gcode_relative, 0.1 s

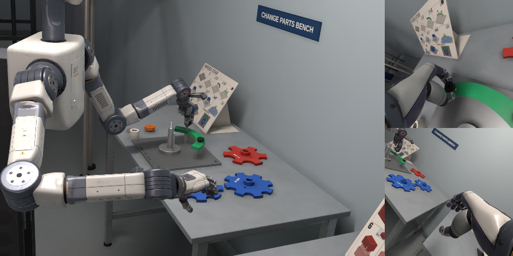R 559 -321 213, 31 40 -86, 53 68 50, 56, tips 15 11 125, 21 82 126, 4 82 125, -12 83 122, -27 85 109. L 488 575 114, 2 3 -100, -22 -97 -3, 23, tips 15 -30 124, 24 -67 125, 6 -68 125, -10 -42 56, -22 -42 51. Base. Camera 548 -1542 887, -2 94 -35, 100 5 8

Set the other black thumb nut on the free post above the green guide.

T2 G91 G1 X0.3 Y-0.2 Z-1.4 A0.0 B0.0 C0.0 S7.2
